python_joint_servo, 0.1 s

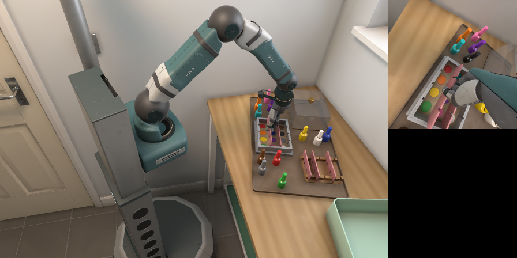R joints 15 39 102 37 -55, 515 -141 64, -42 -40 -81, 63 51 -58, 0, tips 36 54 116, 20 47 121, 5 41 64. Torso joints 668. Base. Camera -179 -677 908, 36 61 -71, 85 -52 -2
arm.servo_j([0.259, 0.682, 1.774, 0.640, -0.968])
arm.gripper.move(0.000)
arm.move_thumb(0.036, 0.054, 0.116)
arm.move_index(0.020, 0.047, 0.121)
arm.move_middle(0.005, 0.041, 0.064)
torso.move(0.668)
base.move(0.000, 0.000, 0.000)

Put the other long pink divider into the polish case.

arm.servo_j([0.258, 0.696, 1.778, 0.624, -0.966])
arm.move_thumb(0.026, 0.054, 0.118)
arm.move_index(0.021, 0.049, 0.122)
arm.move_middle(0.005, 0.041, 0.063)
